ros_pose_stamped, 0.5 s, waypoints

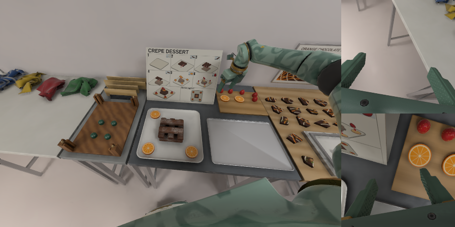R 568 -449 124, 14 2 -99, 14 -99 0, 70. L 240 641 372, 58 50 -65, 65 -76 -1, 102. Base. Head -15 50. Camera 127 -20 549, 62 -17 -77, -26 -97 0
right_pose: {position: {x: 0.5680, y: -0.4489, z: 0.1239}, orientation: {x: -0.995, y: -0.071, z: -0.069, w: 0.007}}
right_gripper: {position: 0.0699}
left_pose: {position: {x: 0.2396, y: 0.6413, z: 0.3721}, orientation: {x: -0.852, y: -0.310, z: -0.394, w: 0.148}}
left_gripper: {position: 0.1023}
base: {forward: 0.0000, left: 0.0000, turn_left: 0.000}
head: {pan: -0.262, tilt: 0.873}

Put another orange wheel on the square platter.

right_pose: {position: {x: 0.5776, y: -0.4985, z: 0.1022}, orientation: {x: -0.995, y: 0.041, z: -0.091, w: -0.004}}
left_pose: {position: {x: 0.2400, y: 0.6415, z: 0.3719}, orientation: {x: -0.852, y: -0.310, z: -0.394, w: 0.148}}
